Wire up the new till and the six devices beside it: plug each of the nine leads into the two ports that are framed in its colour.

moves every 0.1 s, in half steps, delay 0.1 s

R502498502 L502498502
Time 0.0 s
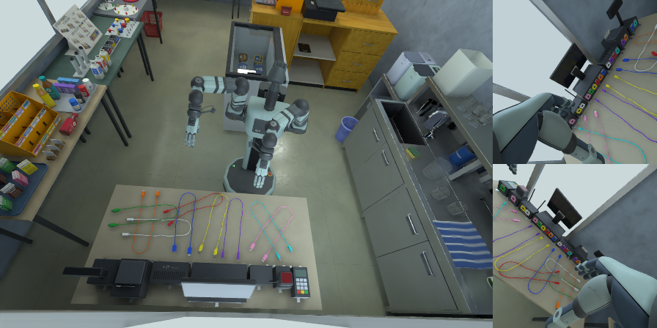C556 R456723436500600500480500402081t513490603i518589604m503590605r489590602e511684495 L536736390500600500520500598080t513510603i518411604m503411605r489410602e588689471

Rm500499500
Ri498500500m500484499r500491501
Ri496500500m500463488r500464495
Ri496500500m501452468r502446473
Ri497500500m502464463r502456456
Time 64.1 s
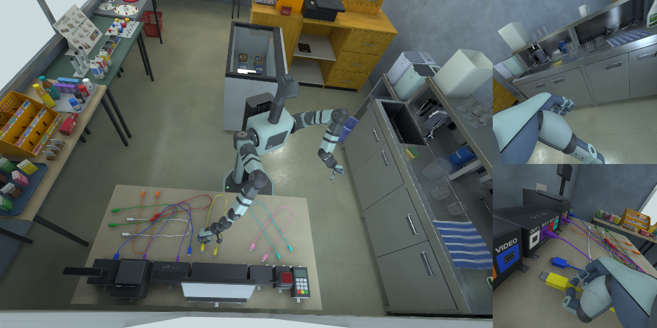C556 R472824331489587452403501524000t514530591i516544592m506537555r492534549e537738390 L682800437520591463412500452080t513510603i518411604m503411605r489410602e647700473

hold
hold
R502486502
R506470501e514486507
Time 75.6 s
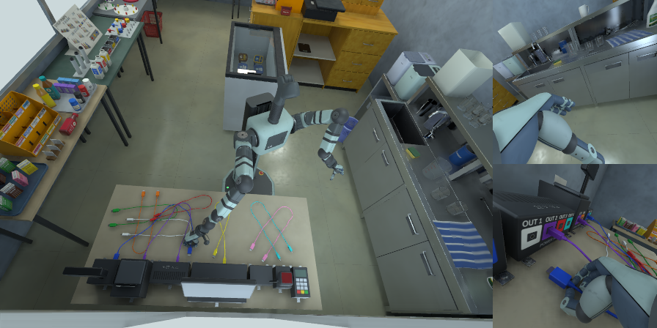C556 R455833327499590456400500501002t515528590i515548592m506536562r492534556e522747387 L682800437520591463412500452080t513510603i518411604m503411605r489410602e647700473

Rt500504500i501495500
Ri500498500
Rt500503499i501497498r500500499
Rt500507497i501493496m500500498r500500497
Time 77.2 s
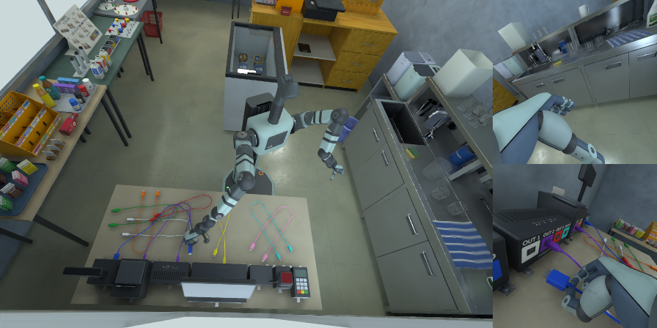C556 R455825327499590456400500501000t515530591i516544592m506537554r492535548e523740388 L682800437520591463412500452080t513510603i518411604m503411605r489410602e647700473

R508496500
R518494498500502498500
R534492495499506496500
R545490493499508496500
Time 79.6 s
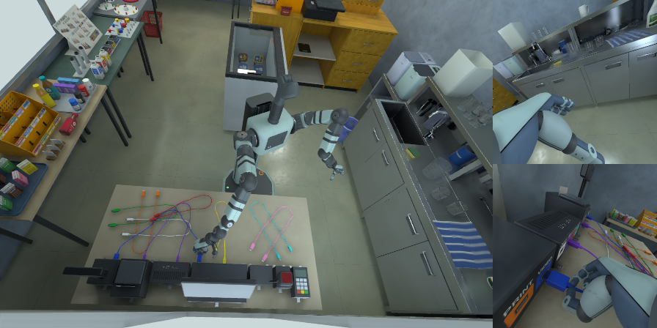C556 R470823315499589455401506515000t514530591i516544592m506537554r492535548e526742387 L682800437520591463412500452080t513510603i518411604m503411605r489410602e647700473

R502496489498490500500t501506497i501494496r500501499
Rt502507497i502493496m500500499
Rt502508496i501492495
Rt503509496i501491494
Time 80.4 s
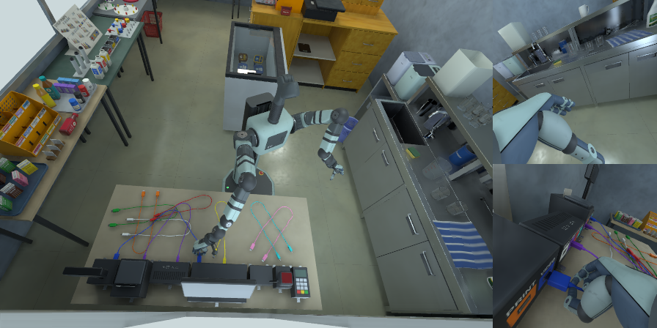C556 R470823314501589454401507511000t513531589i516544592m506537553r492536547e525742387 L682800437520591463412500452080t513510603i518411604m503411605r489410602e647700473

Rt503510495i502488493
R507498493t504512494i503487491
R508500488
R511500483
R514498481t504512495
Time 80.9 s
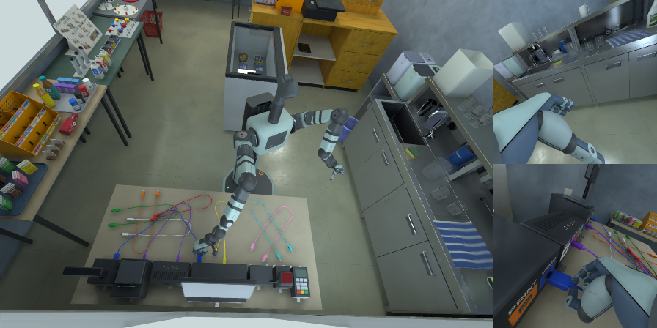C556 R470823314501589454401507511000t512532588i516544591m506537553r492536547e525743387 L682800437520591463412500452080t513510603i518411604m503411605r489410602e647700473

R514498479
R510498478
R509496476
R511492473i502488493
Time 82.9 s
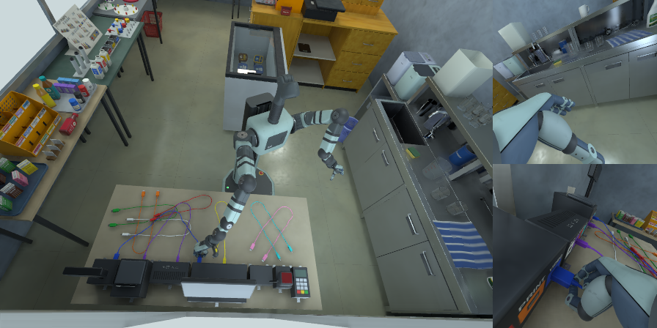C556 R471825312501589454401507510000t513535589i517542591m506537553r492536547e525745387 L682800437520591463412500452080t513510603i518411604m503411605r489410602e647700473

Rt501486502i498516501m499500507r500498507
Rt501485503i498516501m499501507r500500506
R499498504t500489502i498512501m500500503r500500504
Rt500495500i499505500m500500506
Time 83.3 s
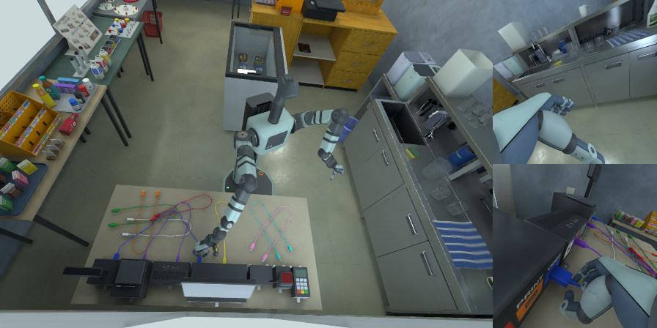C556 R471825313501589454401507510014t514521591i514558592m505537560r492534554e526744387 L682800437520591463412500452080t513510603i518411604m503411605r489410602e647700473

hold
Rm500501505
R505498503
R511498502
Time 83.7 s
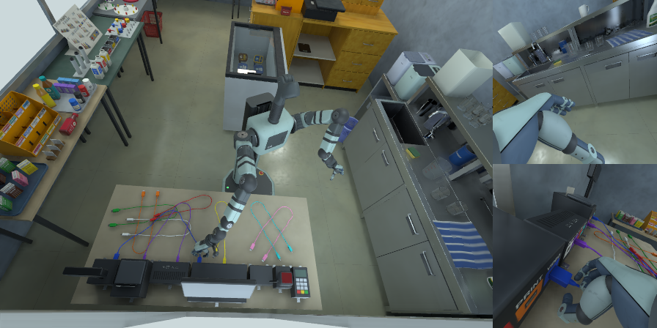C556 R471825313501589454401507510016t514519591i514560592m505537564r492534555e526744387 L682800437520591463412500452080t513510603i518411604m503411605r489410602e647700473

R509492504
R506482507
R503466516
R506450527m500500499
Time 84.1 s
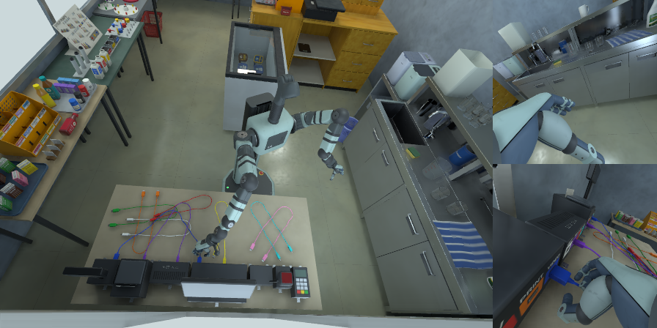C556 R472821315501589454401507510017t514519591i514560592m505537565r492534555e528740388 L682800437520591463412500452080t513510603i518411604m503411605r489410602e647700473

R516440538500502500500m500500498
R529438541500506502500t500502500i500498500m500499497
R549448539500508502500t500502499i500498499
R570464532500512502500t500507498i501494498m500500497r500500499
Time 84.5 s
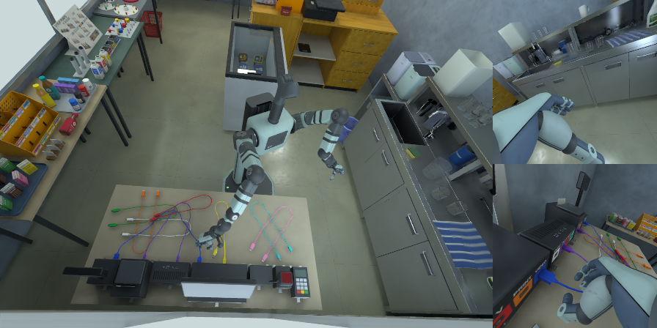C556 R477810322500589454401506513015t514520591i514559592m505537563r492534555e533730391 L682800437520591463412500452080t513510603i518411604m503411605r489410602e647700473

R589480524500516502500t500500499i500499500m500500499r500500501
R600490520501518504500t501504499i501495499m500500499r500500499
R606494519501520504500t500498501i500502501m500500501r500500501e566510525
R604496519500520502500e560514524
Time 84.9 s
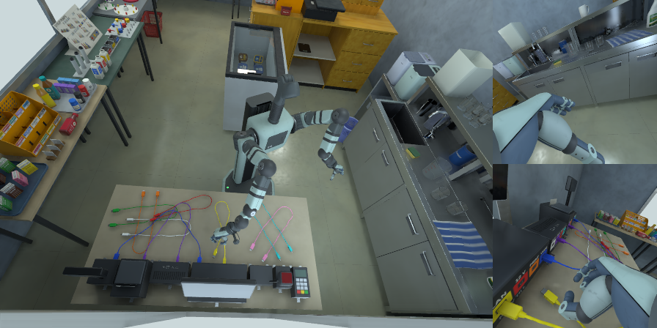C556 R499806327491589454404504527009t515524589i515555591m505537561r492534555e550725399 L682800437520591463412500452080t513510603i518411604m503411605r489410602e647700473

R606496517500520502500e554516524
R604494517500520502500
R606496517500518502500
R602496518501518504500
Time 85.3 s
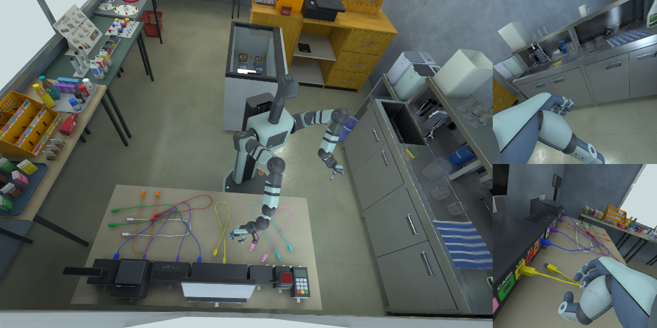C556 R520805331484588456408503539013t514522590i515557591m505537562r492534556e559726403 L682800437520591463412500452080t513510603i518411604m503411605r489410602e647700473

R593504517500516502500
R583514516500514502500
R566528513502510502500
R550540512500506500500
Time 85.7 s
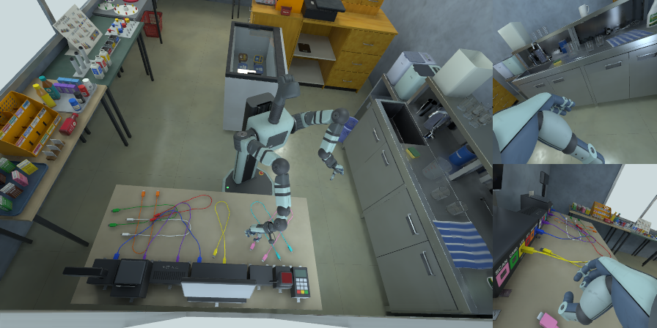C556 R541809335477588459414500550013t514522590i515557591m505537562r492534556e567735407 L682800437520591463412500452080t513510603i518411604m503411605r489410602e647700473

R535546511
R522542510
R514532509
R509520506
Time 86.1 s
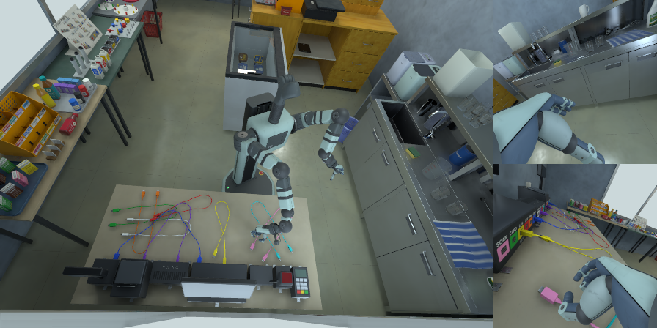C556 R548818337476588459414500551013t514522590i515557591m505537562r492534556e569742406 L682800437520591463412500452080t513510603i518411604m503411605r489410602e647700473

hold
hold
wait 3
R496500503
hold
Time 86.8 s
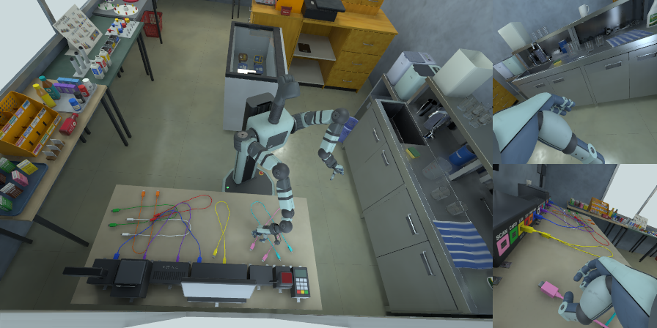C556 R548819337476588459414501551013t514522590i515557591m505537562r492534556e569743406 L682800437520591463412500452080t513510603i518411604m503411605r489410602e647700473

hold
R496498501
hold
R498500502502500500500
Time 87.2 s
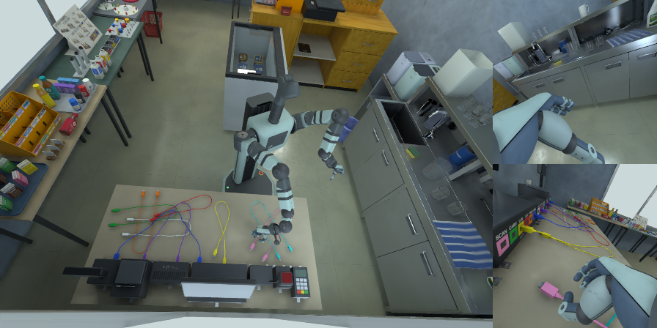C556 R548819337476588459414501551013t514522590i515557591m505537562r492534556e569743406 L682800437520591463412500452080t513510603i518411604m503411605r489410602e647700473

R496506501504500499500i500499500
R493514497504500497500
R488526492507498494500
R486534491511498494500
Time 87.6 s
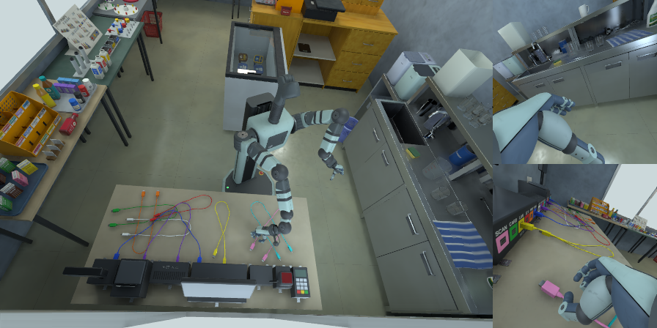C556 R547823336478590463414500551013t514522590i515557591m505537562r492534556e567746404 L682800437520591463412500452080t513510603i518411604m503411605r489410602e647700473

R488532492507500494500
R491526496504500497500
R496516499
R498508500
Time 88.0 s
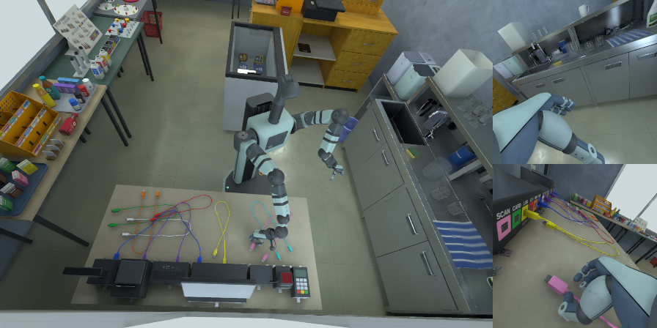C556 R545829334480592466414500550012t514522590i515557591m505537562r492534556e564752401 L682800437520591463412500452080t513510603i518411604m503411605r489410602e647700473

R498502502
hold
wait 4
R501500504
hold
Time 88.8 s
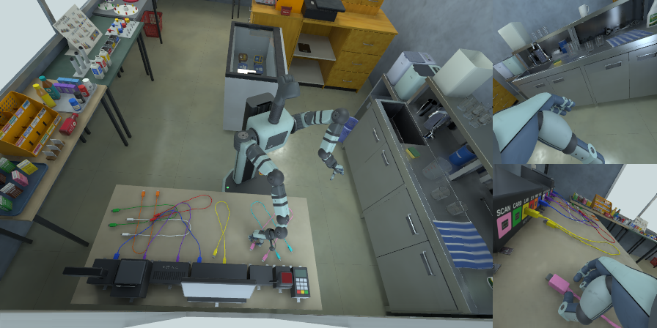C556 R545829334480592466414500550012t514522590i515557591m505537562r492534556e564752401 L682800437520591463412500452080t513510603i518411604m503411605r489410602e647700473

hold
hold
R505504503
R509510504
R505512503
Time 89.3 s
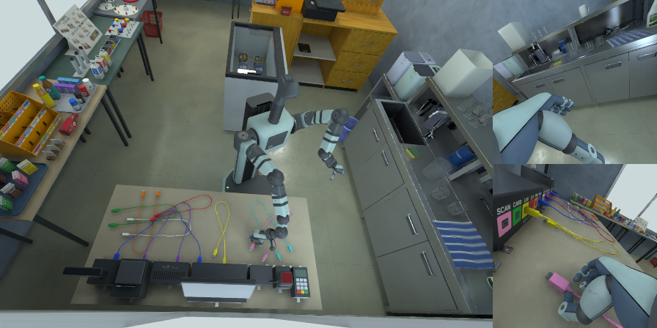C556 R546831334480592466414500550012t514522590i515557591m505537562r492534556e564754401 L682800437520591463412500452080t513510603i518411604m503411605r489410602e647700473

R500510502
R498510502
R498506502
R498502502
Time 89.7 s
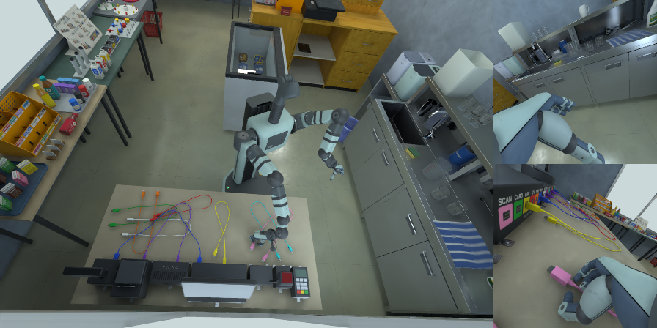C556 R547833334480592466414500550012t514522590i515557591m505537562r492534556e564756401 L682800437520591463412500452080t513510603i518411604m503411605r489410602e647700473

hold
Rt500500501
hold
Rt500501501i500499501
Rt500504500i500496500
R496502503i500495500
Rt500504500i500495500
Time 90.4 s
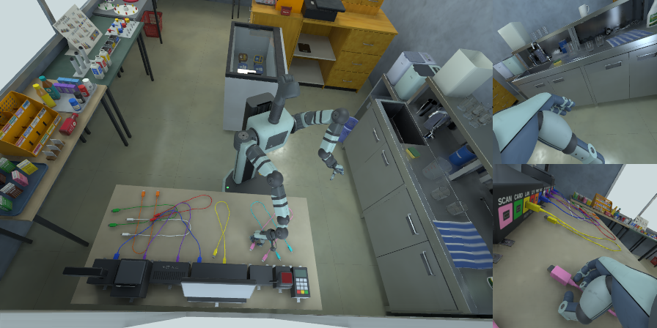C556 R547833334480592466414500550009t515524590i515554591m505537562r492534556e564756401 L682800437520591463412500452080t513510603i518411604m503411605r489410602e647700473

Ri501495500
Ri501495500
Rt500502500i501495500
Rt499502500i500495500
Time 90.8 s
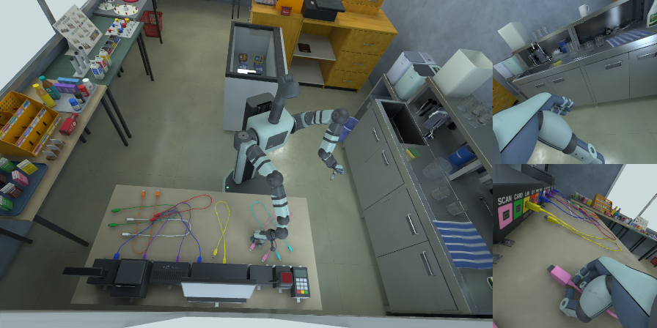C556 R547833334480592466414500550003t515527590i516549591m505537562r492534556e564756401 L682800437520591463412500452080t513510603i518411604m503411605r489410602e647700473

Rt499503500i500495500
Rt499503500i500496500
Rt500501500i500500501
Rt500503499i501497498r500500499
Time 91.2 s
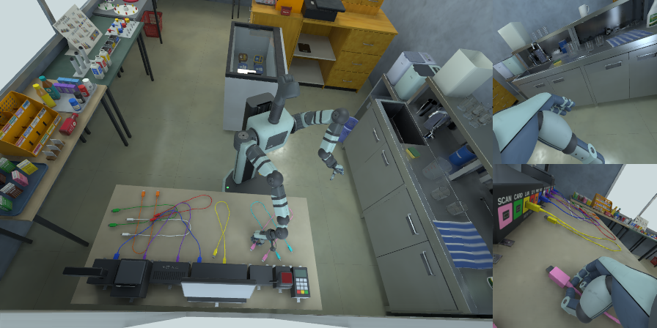C556 R547833334480592466414500550000t515529590i516545592m505537562r492534556e564756401 L682800437520591463412500452080t513510603i518411604m503411605r489410602e647700473

Rt501507497i502493496m500500497r500500497
Rt501510495i502490494
R498500502
R498492502t501509496m500500497r500500498
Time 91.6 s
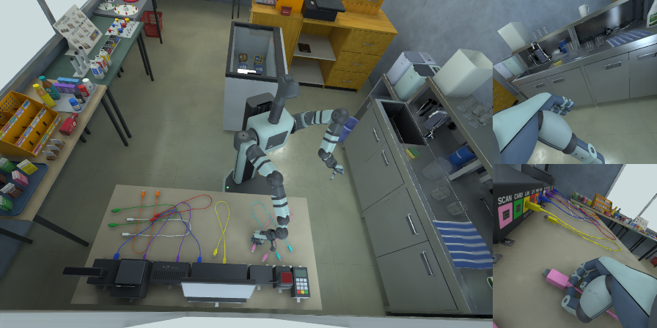C556 R547833334480592466414500550000t515530589i517543591m505537559r492534553e564756401 L682800437520591463412500452080t513510603i518411604m503411605r489410602e647700473

R496482503t501508497i501493496r500500498
R498468502t501505499i501495498m500500497r500500498
R499460504t501504499i501496498r500500498
R498462502m500500498r500500498
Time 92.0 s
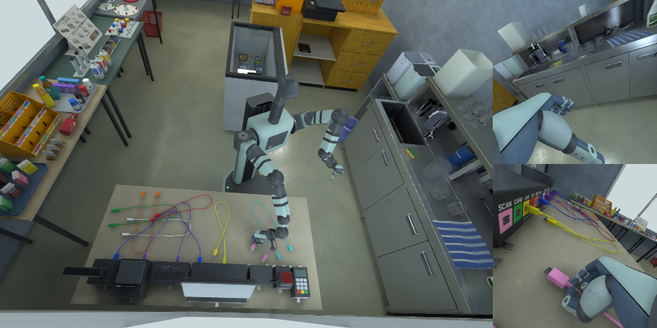C556 R547828334481592466414500550000t515530590i516544592m505537556r492534551e565751402 L682800437520591463412500452080t513510603i518411604m503411605r489410602e647700473

R498474502i501495497m500500498r500500498
R496488503r500501498
hold
hold
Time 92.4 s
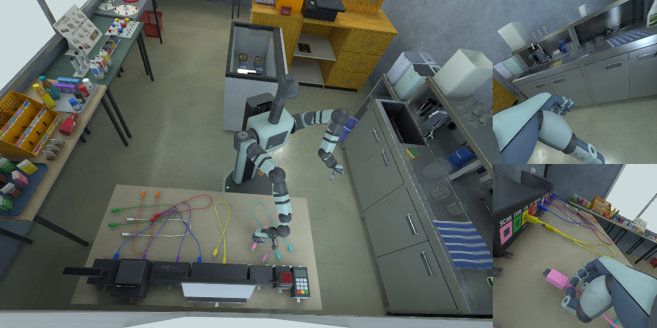C556 R547824334480592466414500550000t515530590i517544592m505537554r492535549e565748402 L682800437520591463412500452080t513510603i518411604m503411605r489410602e647700473

R498498502
hold
R498492502
R496482501500498500500
R492464502500496500500
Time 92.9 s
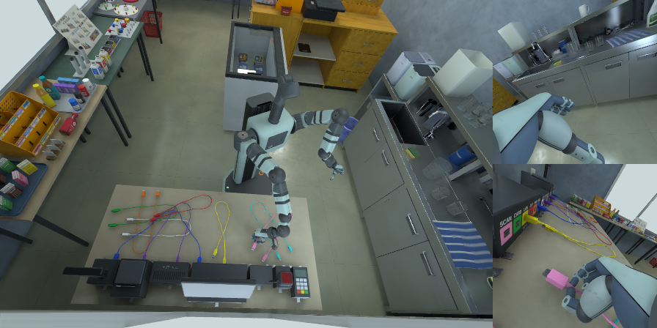C556 R547823334480592466414500550000t515530590i517544592m505537554r492535548e565747402 L682800437520591463412500452080t513510603i518411604m503411605r489410602e647700473

R490442502498494500500
R486432503496488501500
R478436503496482501500
R467454501495472503500e512448530
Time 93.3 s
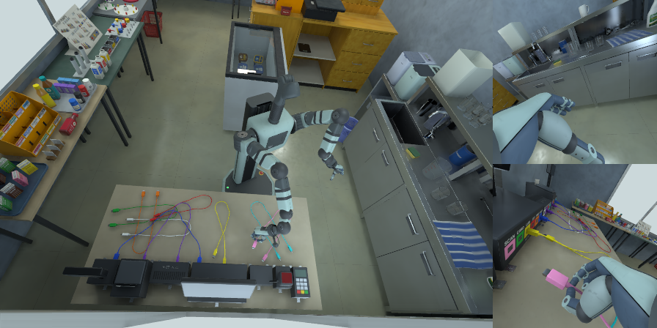C556 R544811334483591463410501544000t515530590i517544592m505537554r492535548e567734406 L682800437520591463412500452080t513510603i518411604m503411605r489410602e647700473

R459478498491460504500
R454500497490458502500e501468516
R451516492492462502500e482480493
R454530483498472502500e474504475
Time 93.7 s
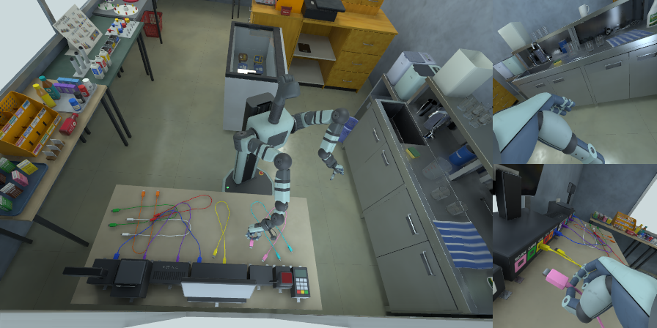C556 R536807333493589454401500517000t515530590i517544592m505537554r492535548e567725410 L682800437520591463412500452080t513510603i518411604m503411605r489410602e647700473

R458540474502484502500
R463542469504496501500
R469542468507502503500
R475536470507504503500
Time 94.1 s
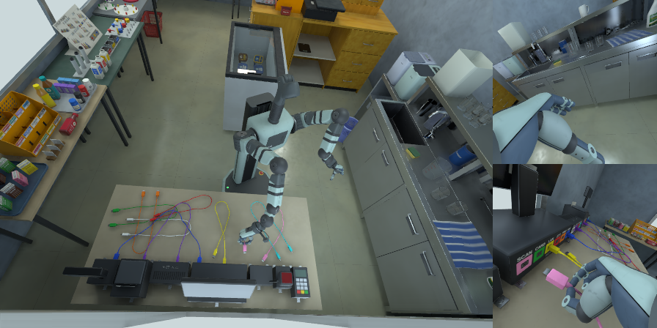C556 R527816327496590456400498507000t515530590i517544592m505537554r492535548e561733402 L682800437520591463412500452080t513510603i518411604m503411605r489410602e647700473

R482526473504504501500
R489514478
R494506483
R497500486500500500500
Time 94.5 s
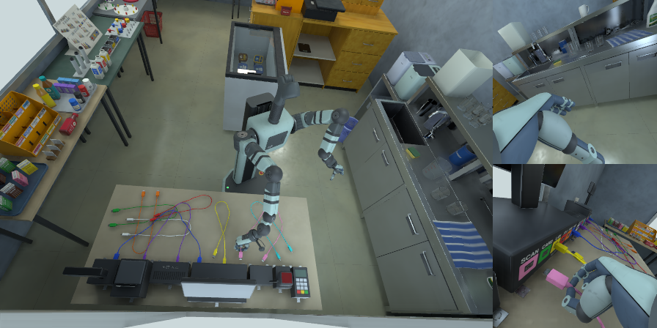C556 R524822320494591459400497509000t515530590i517544592m505537554r492535548e558740398 L682800437520591463412500452080t513510603i518411604m503411605r489410602e647700473

R498500490
R499498494
R499498496
hold
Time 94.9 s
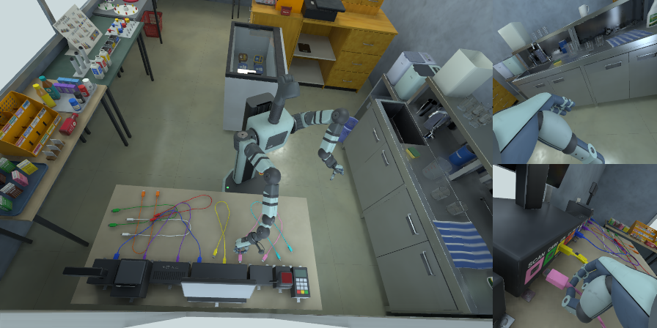C556 R524822318494591459400497509000t515530590i517544592m505537554r492535548e557742397 L682800437520591463412500452080t513510603i518411604m503411605r489410602e647700473

hold
hold
hold
R503502495
R506504491
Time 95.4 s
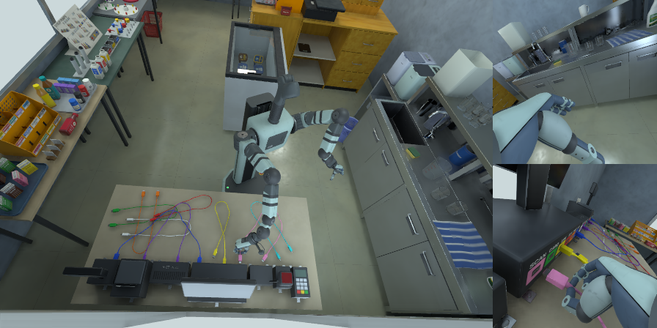C556 R524822318494591459400497509000t515530590i517544592m505537554r492535548e556742397 L682800437520591463412500452080t513510603i518411604m503411605r489410602e647700473

R504502489
R500500492
R499498494
R498498492498500498500
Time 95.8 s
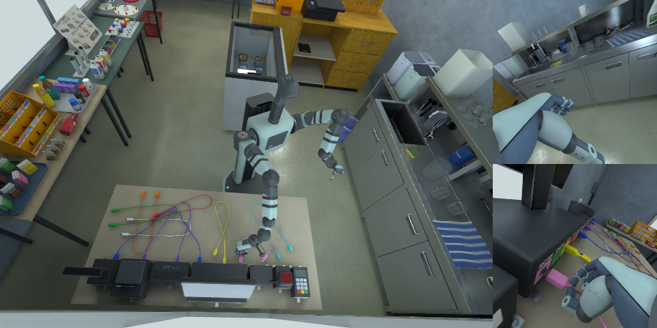C556 R525823315494591459400497509000t515530590i517544592m505537554r492535548e555746396 L682800437520591463412500452080t513510603i518411604m503411605r489410602e647700473

R500498490496500499500
R500496488494500499500t500505498m500501499r500501499
R500496490t501506497i501494496
Rt502507497i501493496
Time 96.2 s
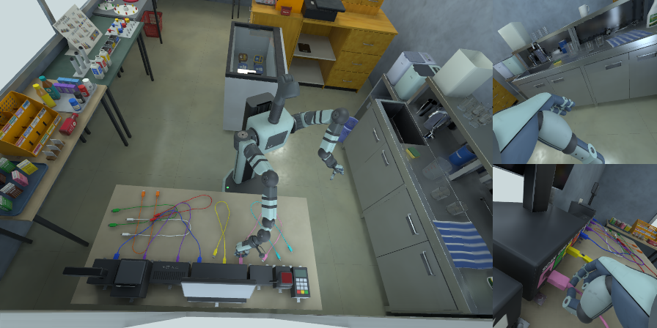C556 R525823313494590457400498509000t513530590i517544592m505538554r492536548e555747395 L682800437520591463412500452080t513510603i518411604m503411605r489410602e647700473

Rt503508497i501491495m500500499
R501498494498498500500t502509496i498490494
Rt502510496i498490493
Ri502490493
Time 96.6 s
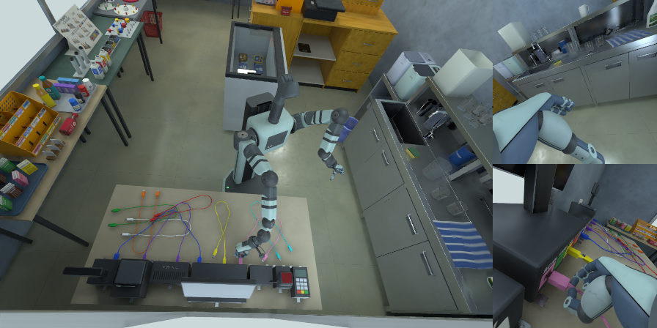C556 R524823313494590456400498509000t512530590i516544592m505538553r492536547e555747395 L682800437520591463412500452080t513510603i518411604m503411605r489410602e647700473

Rt504511495i502488492
R503496493t504513493i502487490
R502496489
R503496487
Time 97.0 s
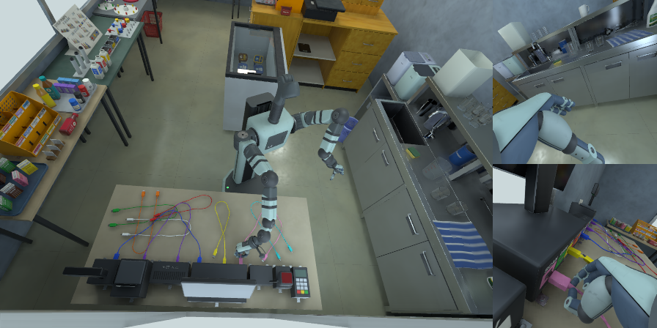C556 R525823313494590456400498509000t512531589i516544592m505538553r492536547e555748395 L682800437520591463412500452080t513510603i518411604m503411605r489410602e647700473

R507496482
R506496480
R504496479
R504496481
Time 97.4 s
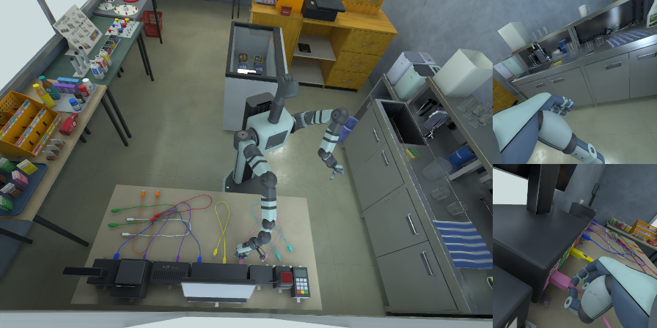C556 R525823311493590457401497510000t511531589i516544591m505538553r492536547e553750394 L682800437520591463412500452080t513510603i518411604m503411605r489410602e647700473

R506494478
R506494478
R506494478
hold
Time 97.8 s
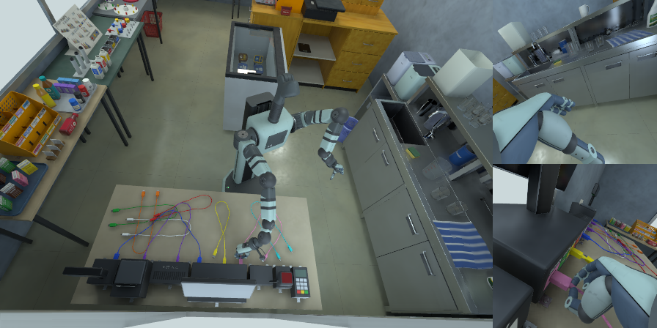C556 R525823311493590457401497510000t511532589i516545591m505538553r492536547e553752394 L682800438520591463412500452080t513510603i518411604m503411605r489410602e647700473

hold
Lm500501500
Li498500500m500513500r500507501
Li497500500m500540488r500532497
Li496500500m501547471r501553476
Li497500500m502536460r502547460
